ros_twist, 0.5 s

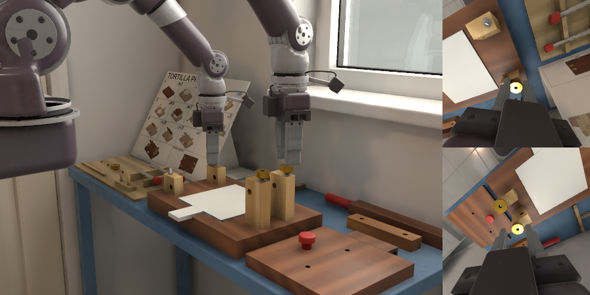R 518 -219 170, 0 -1 -100, 39 92 -1, 40. L 549 72 100, 0 0 -100, 55 84 1, 26. Base. Camera -123 -876 409, 58 78 -24, 80 -59 -1

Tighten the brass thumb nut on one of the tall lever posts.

right_twist: {linear: {x: 0.001, y: 0.004, z: -0.024}, angular: {x: 0.02, y: 0.00, z: 0.00}}
right_gripper: {position: 0.040}
left_twist: {linear: {x: 0.000, y: 0.000, z: 0.000}, angular: {x: 0.00, y: 0.00, z: 0.00}}
left_gripper: {position: 0.000}
cmd_vel: {linear: {x: 0.000, y: 0.000}, angular: {z: 0.000}}
